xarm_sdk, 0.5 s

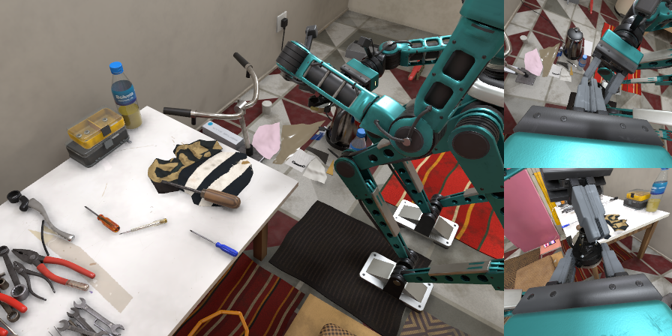R 348 75 152, 33 91 -26, 94 -34 0, 48. L 371 81 189, -6 -74 -67, -99 -4 14, 4. Camera 15 894 771, 41 -56 -72, -81 -58 -1
right.set_servo_cartesian([348.2, 75.2, 152.0, 179.6, -75.0, 70.6])
right.set_gripper_position(436)
left.set_servo_cartesian([371.0, 80.7, 188.5, 168.5, -46.8, -79.4])
left.set_gripper_position(37)

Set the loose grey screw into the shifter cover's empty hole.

right.set_servo_cartesian([348.1, 75.2, 152.1, 179.6, -75.0, 70.6])
right.set_gripper_position(348)
left.set_servo_cartesian([370.3, 80.7, 185.3, 168.1, -47.3, -79.1])
left.set_gripper_position(45)
